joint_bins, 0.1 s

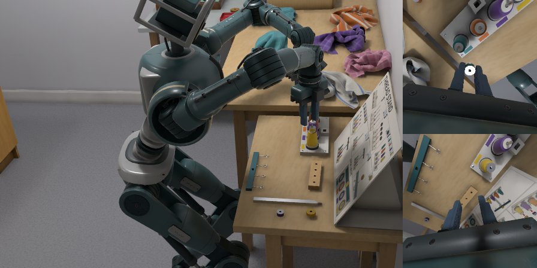R joints 129 20 -120 102 -56 72 116, 417 -63 164, 0 -1 -100, 76 65 0, 34. L joints 107 48 -101 113 101 -87 4, 413 184 121, 0 0 -100, -86 -51 0, 19. Torso joints 244. Base. Camera 290 -1539 1021, -12 85 -52, 99 8 -9

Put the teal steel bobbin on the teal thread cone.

128 128 128 128 128 128 128 80 126 123 129 119 128 127 123 32 128 128 128 128
